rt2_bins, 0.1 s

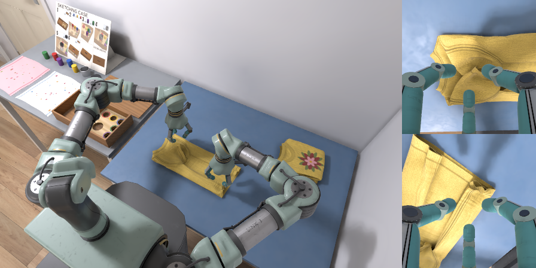R 451 -133 82, 0 0 -100, -100 0 0, 41, tips 0 -29 146, 24 14 147, -24 14 146. L 534 125 90, 0 0 -100, 47 -88 0, 41, tips 0 28 147, 25 -14 147, -25 -14 147. Base. Camera -24 -304 1016, 53 30 -79, 50 -86 1

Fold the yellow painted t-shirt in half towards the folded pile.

0 127 133 129 128 128 123 202 128 128 128 128 128 128 128 128 128 129 130 128 128 128 124 201 128 127 128 128 129 128 128 128 128 128 128 128
